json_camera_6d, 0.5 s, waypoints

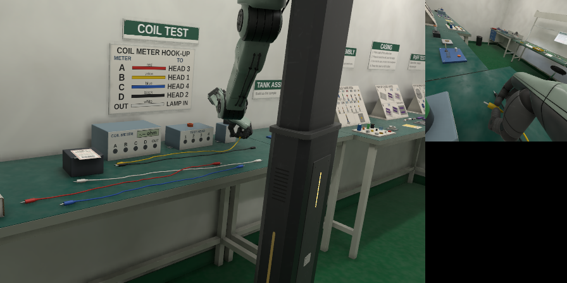R 140 -14 1974, -2 84 54, 98 13 -17, 0, tips 22 42 128, 25 66 131, 8 54 76, -14 52 68. Base. Camera 510, 8 -97 -25
{"arm": {"position": [0.140, -0.014, 1.974], "rotation": [0.211, -0.524, 0.825, 0.977, 0.127, -0.170], "gripper": 0.000, "thumb": [0.022, 0.042, 0.128], "index": [0.025, 0.066, 0.131], "middle": [0.008, 0.054, 0.076], "ring": [-0.014, 0.052, 0.068]}, "base": [0.000, 0.000, 0.000]}

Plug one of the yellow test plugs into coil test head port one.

{"arm": {"position": [0.076, -0.010, 1.907], "rotation": [-0.090, -0.534, 0.841, 0.990, 0.047, 0.136], "gripper": 0.000, "thumb": [0.025, 0.059, 0.119], "index": [0.028, 0.050, 0.121], "middle": [0.008, 0.054, 0.076], "ring": [-0.014, 0.052, 0.068]}, "base": [0.000, 0.000, 0.000]}
